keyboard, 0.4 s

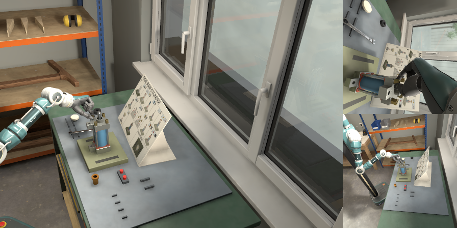R -314 919 1318, 67 73 -10, 15 0 99, 0, tips 14 36 124, 16 56 125, 7 45 63, -10 42 56, -22 41 51. Base. Camera 1920, 3 56 83, 100 -6 0

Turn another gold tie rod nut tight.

> d1 r1 w1 e14 x1
